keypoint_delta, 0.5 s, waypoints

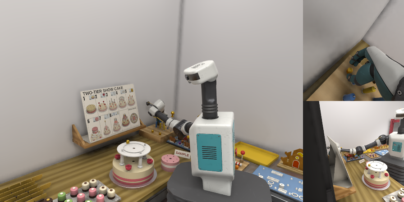R 81 617 1752, -13 98 18, 44 -11 89, 29, tips 15 25 125, 24 69 126, 6 70 125, -10 40 66, -22 39 60. Base. Camera 691, 1 25 97, 100 -4 0

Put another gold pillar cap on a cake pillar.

R500512500508498517492502483t500510500i500487500m500491500r500500500l500500500 B500500500
